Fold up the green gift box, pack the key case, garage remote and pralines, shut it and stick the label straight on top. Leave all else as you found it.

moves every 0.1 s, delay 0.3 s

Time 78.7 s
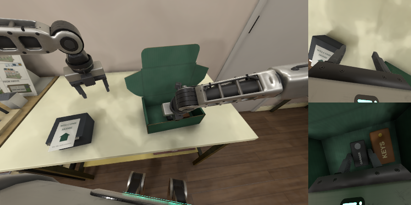C549 R525605323490591541598500522049e597529290 L440580330486598510576505564080e394514279 E508549

R513456502499499500500 L478500520503472503500
R527463503497493498500 L479500520504472503500
R540474504494487497500 L479500520504472503500
R547483504493484497500 L480499519503474502500
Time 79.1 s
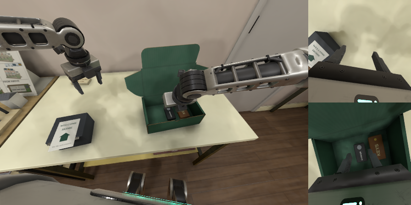C549 R528588323490591541597500522049e601519286 L431580338478597506543504590080e396515282 E508549

R549488504492483497500 L483499516502478502500
R551490505492483496500e524499473 L490499510502487502500
R551491505493483496500 L497500503501495501500
R551491504493483496500
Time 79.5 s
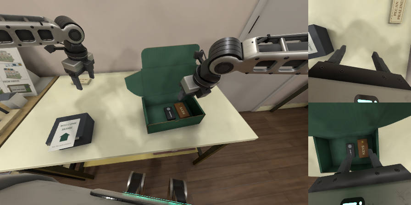C549 R544580325487594531592499540049e616517273 L423580346474597501509501600080e399515286 E508549

R551491504492482496500
R552491505492482496500
R551492505493483496500
R549492504494484496500e502498496
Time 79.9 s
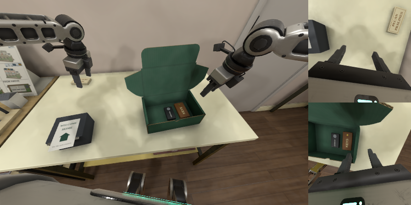C549 R566575327486598517579500561049e623518265 L421579347473596500501500600080e399515286 E508549

R545491504494485496500e500497499
R536492503495488497500e498497503
R526496502496491498500
R514498501
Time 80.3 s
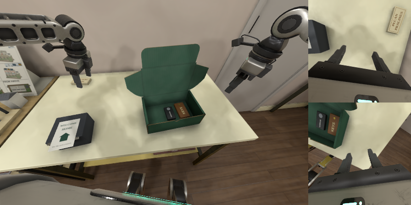C549 R590571330489599502560505580049e625518262 L421579347473596500501500600080e399515286 E508549

hold
R500500501500500499500
hold
R500500500
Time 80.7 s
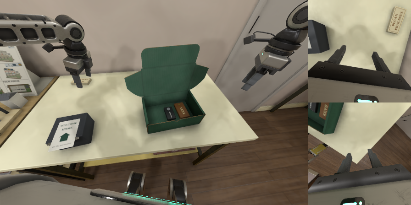C549 R597570330491600498553507584049e624518263 L421580347473596500501500600080e399515286 E508549

hold
L499500499 B500500499
R500500499 L498500499 B500500497
R502500498 L497500498 B501500495
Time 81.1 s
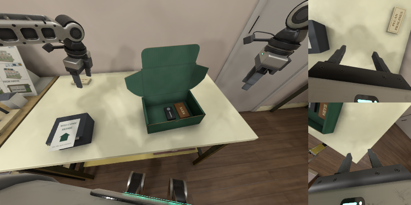C549 R597570330491600498553506585049e624518263 L421580347473596500501500600080e399515286 E508549

R503500498500501500500 L497500497500499500500 B501500493
R504500498 L496500496 B501500491
R504500497500501500500 L494500494500499500500 B502500489
R503500497500501500500 L492500493500498500500 B502500488
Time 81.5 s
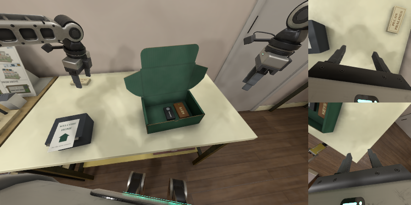C549 R597570330491600498553506584049e625518262 L420580346473596500501500600080e398516285 E508549

R503500497500501500500 L490500492500498500500 B502500486
R503500497500501500500 L489500490500498500500 B502500484
R503500497 L488500489500497500500 B503500482
R503500498500501500500 L486500489500496500500 B503500481
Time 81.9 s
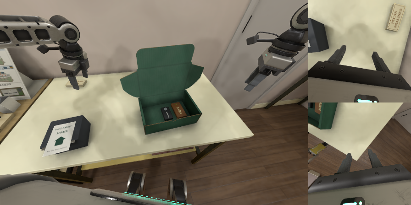C549 R599570329491600498555506584049e626518260 L417580344473596499498500600080e396516283 E508549

R503500498 L485500487500497500500 B503500480
R502500498 L484500484500497500500 B503500479
R502500498 L483500483499496500500 B503500478
R502500498500501500500 L482500483499495500500 B503500477
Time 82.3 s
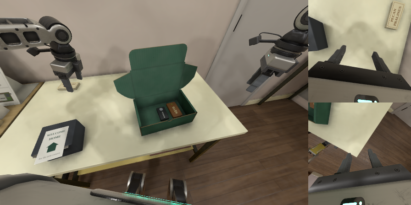C549 R600570327491600498556506583049e627519259 L412579339473596499494500600080e391518277 E508549

R502500498 L483500482500496500500 B503500476
L482500481500496500500 B504500476
R501500499 L481500481500495500500 B504500476
R501500500 L481500480500495500500 B503500476
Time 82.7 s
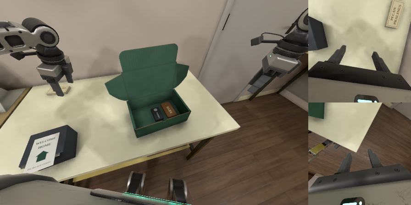C549 R601570327491600498556506582049e627519258 L405580331473596496488500599080e386522269 E508549

L482500479500495500500 B503500476
L483500478500495500500 B503500476
L483500479500495500500 B504500476
L483500479500496500500 B504500477
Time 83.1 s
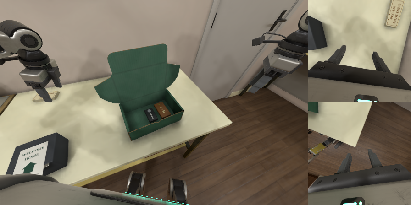C549 R601570326491600498557506582049e628519257 L397579323474596495481500598080e382527259 E508549

R499500501 L483500479499496501500 B503500478
R498500501 L484500479499495501500 B503500479
R498500501 L485500479500495500500e499518480 B503500480
R498500502500499500500 L486500480500496500500 B503500482
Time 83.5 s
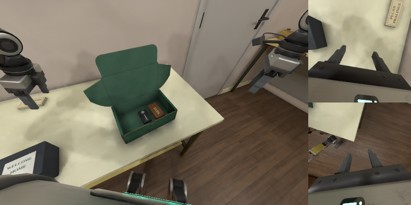C549 R601570327491600498557506582049e627519258 L389580312474596493474500596080e379534248 E508549

R498500502 L488501481500496500500 B502499483
R498500502 L489500482500496500500 B502499484
R498500502 L490500483500497500500 B502500486
R497500503500499500500 L490500485500497500500 B502501488
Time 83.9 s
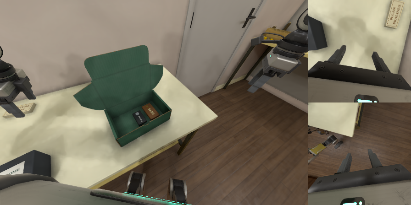C549 R600570327491600498556506583049e627519259 L383580303474596491467500594080e378541240 E508549

R496500503 L490501486499497500500e501505488 B502500490
R497500502500499500500 L492500488499497500500e500500488 B501500491
R498500502 L495499490 B501500493
R497500502500499500500 L496500492500498500500 B500500495
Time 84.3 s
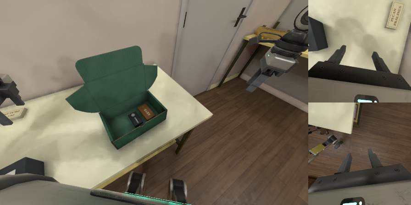C549 R599570328491600498555506583049e626519260 L379580297475596490463500593080e379545234 E508549

R496500504 L496500494
R496500504500499500500 L497500494500499500500
R496500503 L497500495500499500500
R497500502500499500500
